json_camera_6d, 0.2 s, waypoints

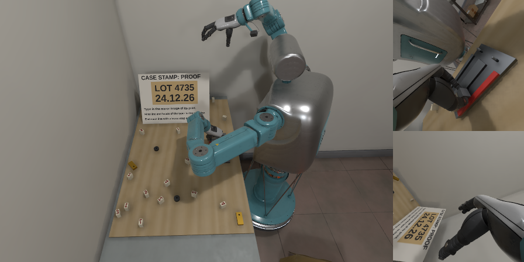R 89 -408 953, -28 37 89, -96 -17 -23, 96, tips 15 -12 123, 21 106 124, 4 106 125. L 96 50 1167, -4 46 89, -100 2 -5, 10, tips 15 -29 124, 15 -64 125, 7 -44 67. Base. Camera 925, -1 -70 -72
{"right": {"position": [0.089, -0.408, 0.953], "rotation": [-0.064, 0.913, -0.403, -0.959, -0.168, -0.230], "gripper": 0.096, "thumb": [0.015, -0.012, 0.123], "index": [0.021, 0.106, 0.124], "middle": [0.004, 0.106, 0.125]}, "left": {"position": [0.096, 0.050, 1.167], "rotation": [0.038, 0.887, -0.459, -0.999, 0.018, -0.050], "gripper": 0.010, "thumb": [0.015, -0.029, 0.124], "index": [0.015, -0.064, 0.125], "middle": [0.007, -0.044, 0.067]}, "base": [0.000, 0.000, 0.000]}

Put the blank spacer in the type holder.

{"right": {"position": [0.089, -0.409, 0.953], "rotation": [-0.070, 0.910, -0.409, -0.961, -0.172, -0.217], "gripper": 0.096, "thumb": [0.015, -0.012, 0.123], "index": [0.021, 0.106, 0.124], "middle": [0.004, 0.106, 0.125]}, "left": {"position": [0.095, 0.051, 1.170], "rotation": [0.046, 0.886, -0.461, -0.999, 0.037, -0.029], "gripper": 0.008, "thumb": [0.016, -0.030, 0.124], "index": [0.015, -0.064, 0.125], "middle": [0.007, -0.044, 0.067]}, "base": [0.000, -0.001, 0.000]}
